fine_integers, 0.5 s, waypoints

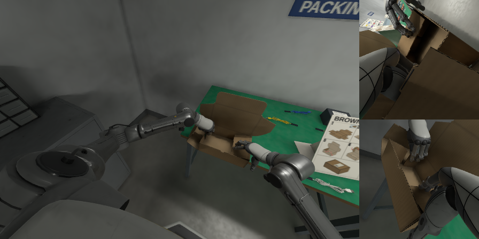R 568 -102 865, 14 15 -98, 62 76 21, 104, tips 9 -10 133, 25 112 135, 6 116 135, -12 116 131. L 662 118 855, 45 -8 -89, -1 100 -10, 0, tips 17 -40 133, 28 -54 134, 6 -53 134, -11 -51 130. Base. Head 27 45. Camera 127 37 1472, 63 32 -71, 45 -89 0
56794,-10238,86530,10287,28670,2963,10370,872,-1027,13295,2474,11218,13493,613,11581,13459,-1192,11584,13114,66214,11755,85509,-450,26704,-1261,0,1696,-4024,13296,2843,-5421,13415,623,-5250,13420,-1104,-5084,13038,0,0,0,4689,7806

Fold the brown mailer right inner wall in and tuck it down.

58348,-11818,86340,4830,30774,1772,10370,839,-1018,13319,2496,11226,13517,639,10976,13594,-1092,11284,13114,66145,11661,85247,-452,26738,-1291,0,896,-7124,11896,2207,-4222,12803,603,-4487,13055,-1090,-4538,12754,-8,1,-4,4689,7806
